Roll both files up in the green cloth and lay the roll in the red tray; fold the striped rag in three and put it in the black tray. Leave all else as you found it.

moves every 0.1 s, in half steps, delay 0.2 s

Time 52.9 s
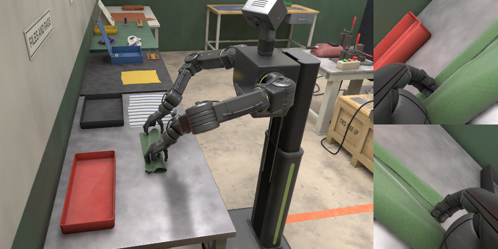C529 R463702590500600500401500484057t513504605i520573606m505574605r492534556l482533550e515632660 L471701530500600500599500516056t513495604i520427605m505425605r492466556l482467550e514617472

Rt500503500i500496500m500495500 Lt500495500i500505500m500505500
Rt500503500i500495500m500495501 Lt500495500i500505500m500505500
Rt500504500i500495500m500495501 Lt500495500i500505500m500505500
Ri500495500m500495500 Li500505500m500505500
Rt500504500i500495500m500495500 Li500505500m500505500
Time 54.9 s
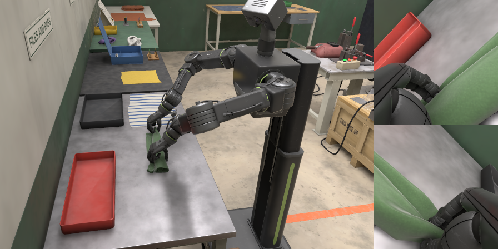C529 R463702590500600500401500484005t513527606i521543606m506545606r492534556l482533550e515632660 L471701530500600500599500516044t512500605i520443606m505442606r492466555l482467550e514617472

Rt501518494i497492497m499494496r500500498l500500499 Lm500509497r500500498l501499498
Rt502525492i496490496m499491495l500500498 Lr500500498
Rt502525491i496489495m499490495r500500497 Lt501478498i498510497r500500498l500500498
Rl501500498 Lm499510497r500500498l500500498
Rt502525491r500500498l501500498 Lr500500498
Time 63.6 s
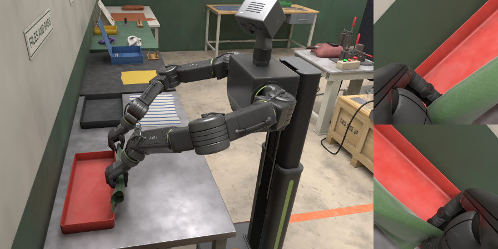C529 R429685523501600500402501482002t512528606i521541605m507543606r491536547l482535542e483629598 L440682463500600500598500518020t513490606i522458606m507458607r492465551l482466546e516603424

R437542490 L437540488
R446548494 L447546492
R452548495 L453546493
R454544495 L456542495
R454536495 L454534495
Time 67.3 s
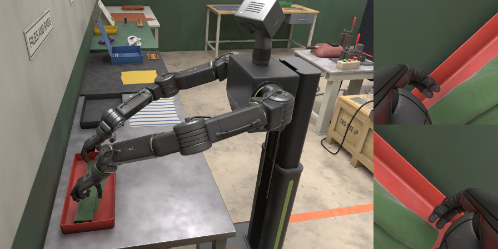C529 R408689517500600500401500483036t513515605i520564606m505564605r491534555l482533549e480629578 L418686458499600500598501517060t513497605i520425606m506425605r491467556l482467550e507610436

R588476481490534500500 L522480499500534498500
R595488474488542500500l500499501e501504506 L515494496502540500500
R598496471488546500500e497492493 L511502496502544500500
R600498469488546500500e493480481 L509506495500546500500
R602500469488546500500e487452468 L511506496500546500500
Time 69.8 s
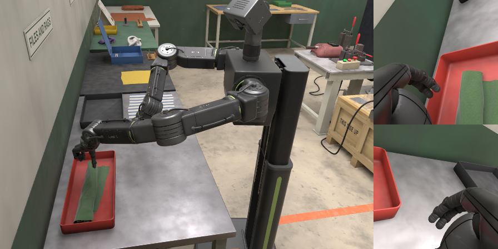C529 R441682546489599487423500564036t513515605i520564606m505564605r491534556l482532550e482606603 L405682504500600500577500436060t513497605i520425606m506425605r491467556l482467550e486615457

B513465421
B513464419
B513465419
B513466421
B513466424
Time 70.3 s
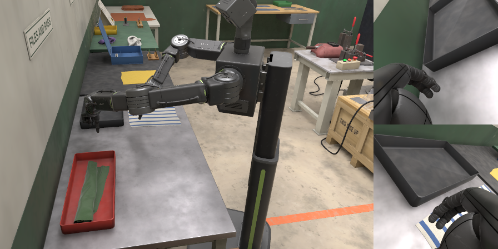C529 R444682609486599491447500585036t513515605i520564606m505564605r491534556l482532550e504606654 L397682581500600500553500415060t513497605i520425606m506425605r491467556l482467550e457615515

B512468428
B511471433
B511474439
B510476446
B508480454
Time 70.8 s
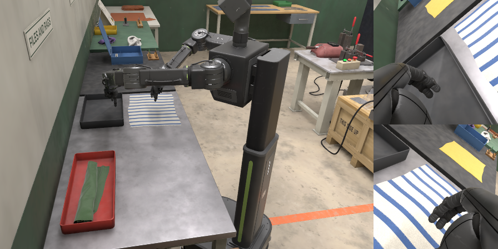C529 R463682660483599495472500596036t513515605i520564606m505564605r491534556l482532550e531606686 L410682645500600500528500404060t513497605i520425606m506425605r491467556l482467550e449615564

B506484463
B505488472
B503493482
B502497492
hold
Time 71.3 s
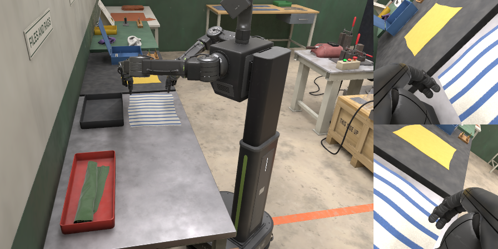C529 R477682683483598497486500599036t513515605i520564606m505564605r491534556l482532550e546606698 L423681676500600500514500401060t513497605i520425606m506425605r491467556l482467550e450615586

hold
hold
hold
hold
R504510499 L504510499t500496500i500504500m500505501
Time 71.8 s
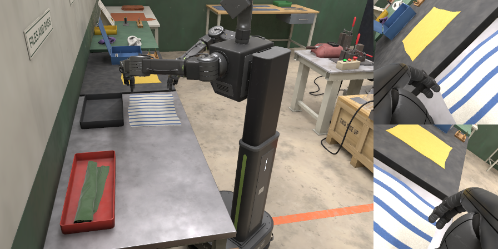C529 R478682685483599498487500599036t513515605i520564606m505564605r491534556l482532550e547606699 L424682679500600500513500401060t513497605i520425606m506425605r491467556l482467550e450615589

R506522499e491506493 L505522497t500491500i500509500m500511501
R507532497e491504493 L505532497t500489500i500510500m500510500
R506534499e487506490 L507536497i500504500
R506536499e491508493 L507536497t500497500i500504500
R508536499 L507536495t500501500i500502500m500501500
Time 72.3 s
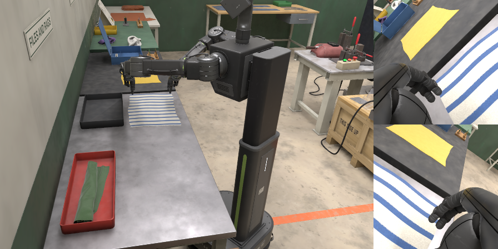C529 R479686685483599498487500599036t513515605i520564606m505564605r491534556l482532550e546607698 L424685679500600500513500401041t513488605i520434606m506435605r491467556l482467550e451618590

R506540499 L507540497t500496499i500505499m500504499r500499499
R506544499 L505544497t500498500i500501500m500501500
R504550499 L504550499
R504550499 L504548499i500499500
R504544499 L504544499m500499500
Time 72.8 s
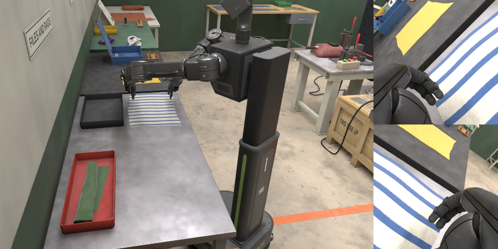C529 R480693685483599498487500599036t513515605i520564606m505564605r491534556l482532550e545611697 L425693678500600500513500401034t513485604i520438605m506438605r491466555l482467550e452622590

R502534500 L504536499
R502522498 L504522499
L502510498500498502500
R504506499
L502504498
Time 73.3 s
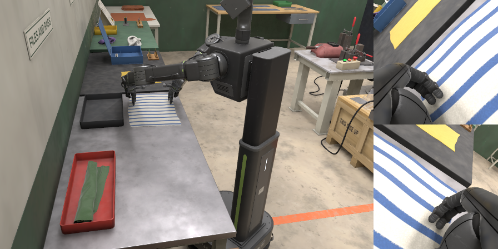C529 R480702685483599498487500599036t513515605i520564606m505564605r491534556l482532550e544617695 L425702678500600500513500401036t513485605i520437605m506437605r491466555l482467550e454628593

R502506500
hold
Rt500506500i500494500m500496501 Lt500494499i500505500m500504500
Lt500494500
R502504498i500494500m500496501 Li500505500m500504500
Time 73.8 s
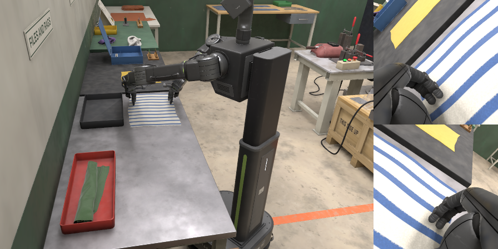C529 R480702685483598498487500599036t513515605i520564606m506563605r491534556l482532550e544617695 L425702678500600500513500401035t512485605i520437605m506437605r491466555l482467550e454628593

Rt499505500i500494500m500496501 Lt500496500i500505500m500504500
Rt499505500i500494500m500496501 Lt500495500i500505500m500504501
Rt499505500i500493500m500496501 Li500505500m500504501
Rt499505499i500493499m500496500 Lt500495500i500505500m500504500
Rt500506499i500493499m500496500 Lt500495500i500505500m500505500
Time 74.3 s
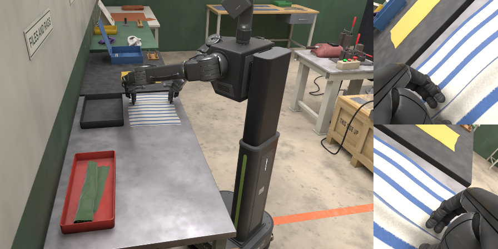C529 R480702685483598498487500599017t513523605i520552606m506555605r491534556l482532550e544617695 L425702678500600500513500401019t512477605i520446605m506445605r491466555l482467550e454628593

R502502500t500505500i500494500m500496501 Lt500495500i500505500m500505500
R502502500i500496500m500497501 Lt500495500i500505500m500505500
R502504500t499504500i500495500m500497501 Lt500495500i500505500m500505500
Rt499505500i500495499m500496501 Lt500495500i500505500m500505500
R502504498t499505500i500495499m500496501 Lt500495500i500505500m500505500
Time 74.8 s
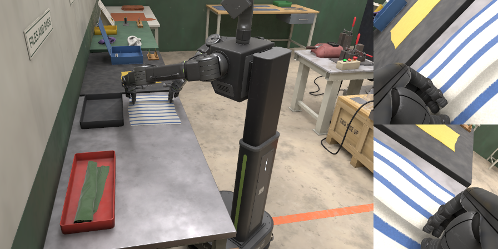C529 R480702685483598498487500599004t513530605i520544606m506548605r491534556l482532550e544617695 L425702678500600500513500401005t512471605i520454605m506452605r491466555l482467550e454628593

Rt499506500m500496501 Lt500494500i500506499m500505500
Rt499503499m500495500 L502504498i499507498m500505500
Rt500508497i498495498m499497499 L502504498t500498499i499506498m499506500
R502504498t500514496i497493498m499496498r500500498l500501498 Lt500492498m499503499
R502504498t501518494i496492497m499494497l501500498 Lt501486496i498506498m499505497l500500499
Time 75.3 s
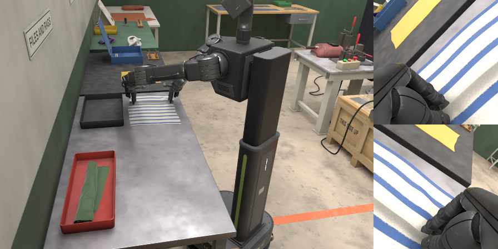C529 R480701685483598498487500599000t513530606i521542606m506543605r491534556l482532550e544617695 L425701678500600500513500401001t512470606i521457606m506456606r491466555l482467550e454628593

Rt501518494r500500497l501500498 Lt502480494i497507497m499506496r500500497l500500498
R502504500i497491497l501500498 L502504498t502480494i496508497m499507496
Rr500500498 Ll501500498
Rr500500498l500500498 Lr500500498l501499498
Rr500500498l500500498 Lr500500498
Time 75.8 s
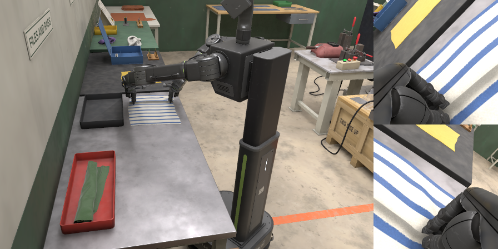C529 R480702685483598498487500599000t513532605i521541605m505542605r491534552l483533547e544617695 L425702678500600500513500401000t512469606i520457606m505456606r491466552l482467547e454628593

Rr500500498 Lr500500498l500500498
Rr500500498l500501498 Lr500500498l500500498
Rr500501498 Lr500500498
Rr500501498 Lr500499498l500499498
R502502500l500501499 L502500498r500499498
R502486498r500501499 L503486496
R503468494r500501499l500501499 L501468494r500499499l500499499
R503450492 L501450492
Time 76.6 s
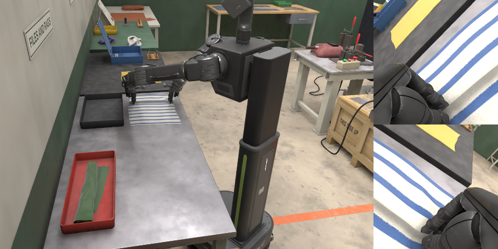C529 R480701685483599498487500599000t513532605i522541605m505542605r492535548l482535543e544617695 L425701678500600500513500401000t512469606i520457606m505456606r492465548l482466543e454628592

R504444488r500501499 L504444488500502500500r500499499
R505458493 L504456490
Re502484502
hold
hold
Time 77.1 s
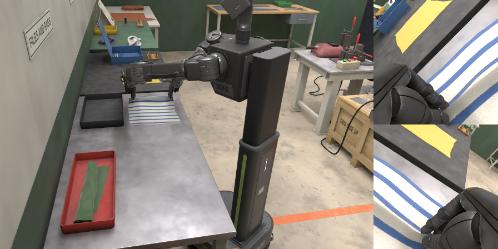C529 R480693683483598498487500599000t513532605i522541605m505542605r492536547l482535543e545612697 L425693677500600500513500401000t512469606i520458606m505456606r492464547l482465542e451622589

hold
hold
R508458515512490500500 L513456496510490504500
R511416532523480497500e511422508 L523414494521478507500e479422454
R515384547533474495500e515386504 L534382491529472509500
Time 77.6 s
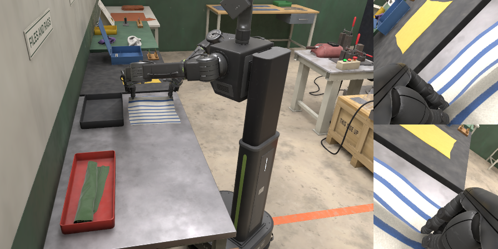C529 R480691684483599499486499599000t513532605i522541605m505542605r492536547l482535543e545610697 L425692677500600501514501401000t512469606i520458606m505456606r492464547l482465542e451621588

R519376549535472493500e522382501 L542374488531470507500
R520374552537474494500e532394503 L546374489533470507500
R518374553537474496500e542404505 L544374491533470509500
R516374553536472500500e547398497 L543370495533468511500
R516374553534470503500e554394490 L543370497532468513500
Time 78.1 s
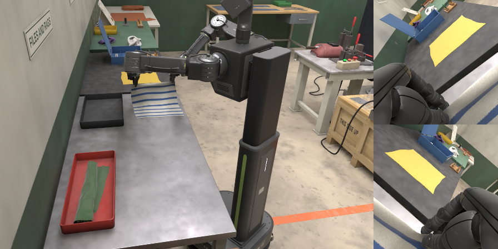C529 R483666695484597520467476591000t513532605i522541605m505542605r492536547l482535543e551588698 L431667675491597521533523409000t512469606i520458606m505456606r492464547l482465542e447606573

R516374551533470507500e566402494 L545368497534468515500
R516374551530470513500 L547368497531466519500
R516374551530470517500 L551368500531466521500
R514374553529468521500 L551370500531466521500
R514376553529468521500e608482533 L552372502531466521500
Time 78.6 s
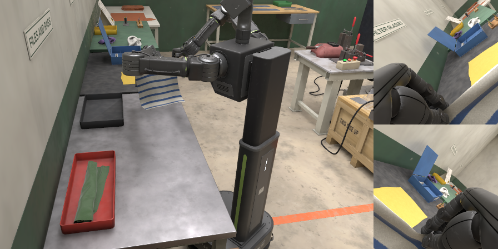C529 R485640706472588537451453574000t513532605i522541605m505542605r492536547l482535543e566569699 L439640675473589538549546426000t512469606i520458606m505456606r492464547l482465542e447605567

R514382551527468520500e609508541 L549378500529468521500
R513416536520478515500e582518535 L536412500520476515500
R509454522e545518521
L508482499
hold
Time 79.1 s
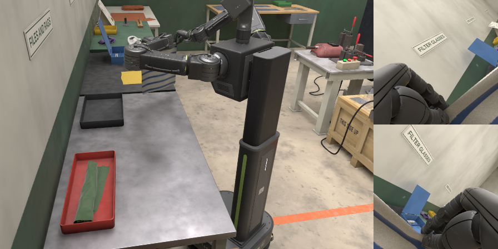C529 R487619715454577544445437555000t513532605i522541605m505542605r492536547l482535543e585568705 L448619676455577545555564446000t512469606i520458606m505456606r492464547l482465542e447600574

L499498496
hold
hold
hold
hold
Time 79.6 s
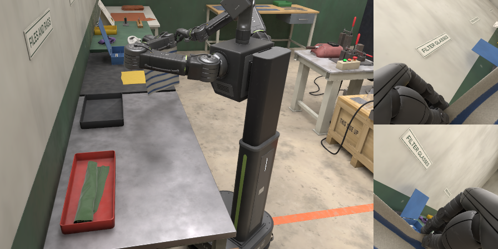C529 R487618715454577545445436554000t513532605i522541605m505542605r492536547l482535543e586568705 L447618676454577545555564446000t512469606i520458606m505456606r492464547l482465542e447600574

hold
hold
R502500498
hold
hold
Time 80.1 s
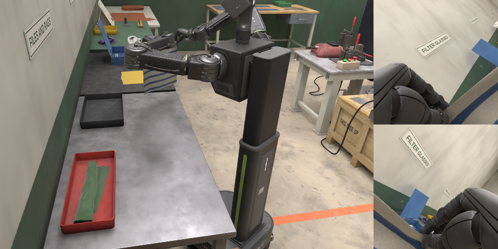C529 R487618715454577545445436554000t513532605i522541605m505542605r492536547l482535543e586568705 L447618676454577545555564446000t512469606i520458606m505456606r492464547l482465542e447600574

B500499501
B502496507
B505490517
R502502502500500500500 B508484527
B511478536
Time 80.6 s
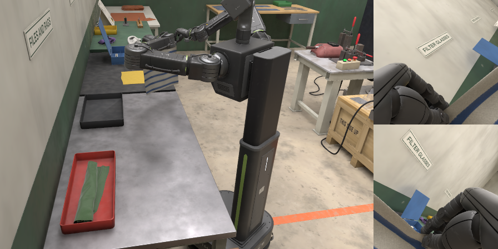C529 R484618715453576544444436552000t513532605i522541605m505542605r492536547l482535543e584568708 L446618674453577544556564448000t512469606i520458606m505456606r492464547l482465542e449600573

B514473545
B516469553
B518465560
B521462567
B523459572
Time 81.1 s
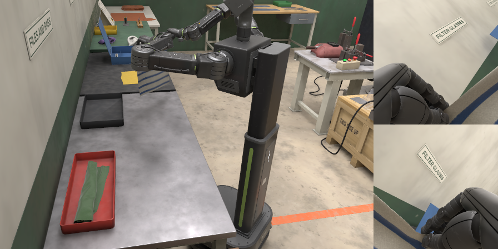C529 R468618714445576535436435541000t513532605i522541605m505541605r492536547l482535543e567568724 L438618667446577535564564458000t512469606i520458606m505456606r492464547l482465542e458600568

B524456576
B525454578
B526453580
B526454580
B526455580
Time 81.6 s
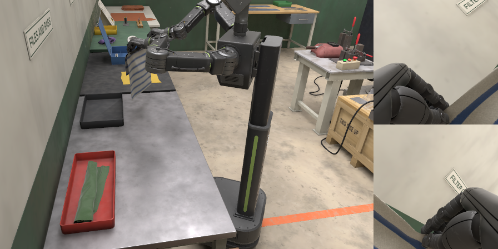C529 R443618706438576518427435521000t513532605i522541605m505542605r492536547l482535543e535568744 L427618653438577518574564478000t512469606i520458606m505456606r492464547l482465542e475600563

B525456577
B523457574
B521460569
B520463563
B518467556
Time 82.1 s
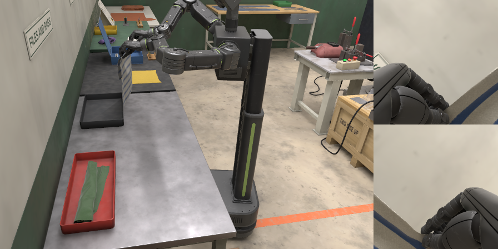C529 R421618691436576499424435500000t513532605i522541605m505542605r492536547l482535543e499568753 L421618635436577500577564500000t512469606i520458606m505456606r492464547l482465542e492600563

B515472549
B512477540
R505500497 B509482531
B506487521
B503493511
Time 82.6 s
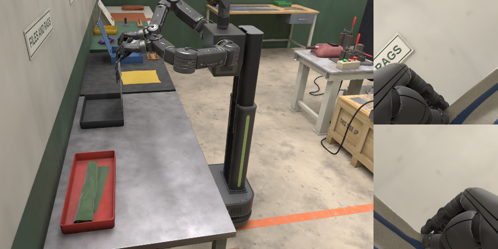C529 R410618680437576489425436487000t513532605i522541605m505542605r492536547l482535543e479568754 L419618625437577489576564512000t512469606i520458606m505456606r492464547l482465542e501600564

hold
hold
hold
hold
hold
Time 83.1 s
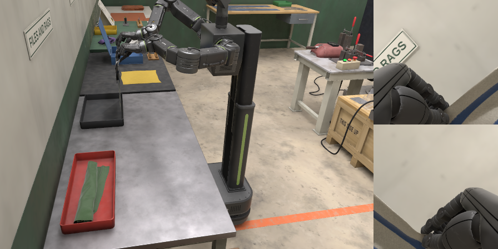C529 R409618677437576487425435485000t513532605i522541605m505542605r492536547l482535543e473568753 L420618623437577488575564515000t512469606i520458606m505456606r492464547l482465542e503600565

hold
hold
hold
R502498500500500500500
L502498500
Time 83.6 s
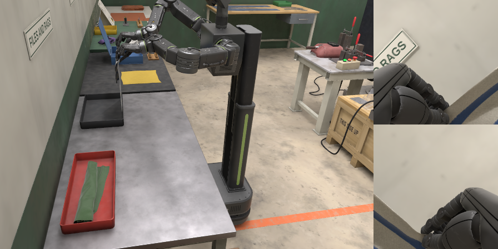C529 R409618677437576487425435485000t513532605i522541605m505542605r492536547l482535543e473568753 L420618623437577488575564515000t512469606i520458606m505456606r492464547l482465542e503600565

hold
R482508497500500498500e486518496 L482508497500500498500
R451522492501502492500e471542491 L451522492501500494500
R433542489502502490500e459564488 L435542490502500490500
R436562492502502488500e460566486 L439560490502500490500
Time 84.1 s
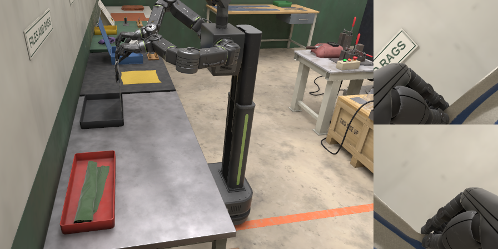C529 R408618677437577487425436485000t513532605i522541605m505542605r492536547l482535543e473569753 L418619623437577488576564515000t512469606i520458606m505456606r492464547l482465542e503600566

R450574494502502490500 L451570492502502490500
R462578496502500490500 L463576492503502492500
R461580492501500492500 L461578492503500492500
R451582490501500492500e466570470 L449580488501500494500
R437582488 L437580486501500494500
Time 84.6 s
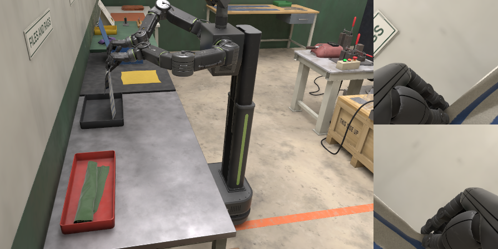C529 R396631675443581489420442484000t513532605i522541605m505542605r492536547l482535543e466580751 L406632621443581489580558515000t512469606i520458606m505456606r492464547l482465542e498605569

R429582489501502494500 L429580485501500494500e468532539
R427582487501500494500 L428578485501500494500e467534543
R429580487501500494500 L429578485501500494500e466534549
R431580485501500494500 L432576483501500496500e465538553
R433578487 L431576485501500496500e466538560
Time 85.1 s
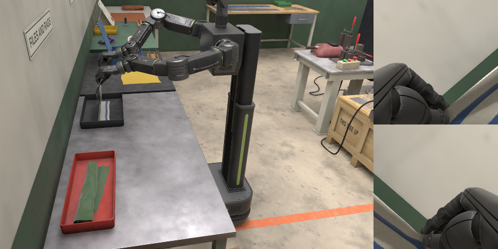C529 R380650672447584490417446483000t513533605i522541605m505542605r492536547l482535543e459595741 L391650618448585490583553516000t512469606i520458606m505456606r492464547l482465542e492613578

R437576488501500496500 L435576486501500496500e468542564
R443574489501502496500 L443572487501500496500e472538564
R465568492499502492500 L465566490501500492500
R494564499500502486500e497552467 L494560497502500486500
R527558506503500478500e500532498 L528556502503500478500
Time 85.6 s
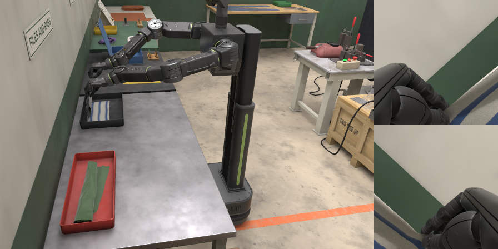C529 R367665670451587491415450483000t513533605i522541605m505542605r492536547l482535543e457607728 L378665615451587490585550517000t512469606i520458606m505456606r492464547l482465542e485621589

R553556510504500472500e500514512 L553554508504500472500
R567558513507500467500 L565556510507500469500
R571562513508502463500 L569558511508500463500
R567566513508502461500e502514510 L565564510508500461500
R561570512506502460500 L561568510508500461500
